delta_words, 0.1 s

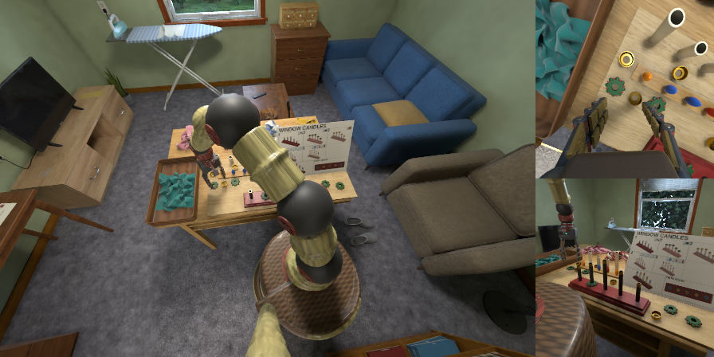R -271 827 492, 1 100 -1, 79 0 62, 69. Camera 925, 0 86 52, 100 0 0

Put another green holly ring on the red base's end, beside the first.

R left 31 down 16 away 9 tipaway 1 ccw 3
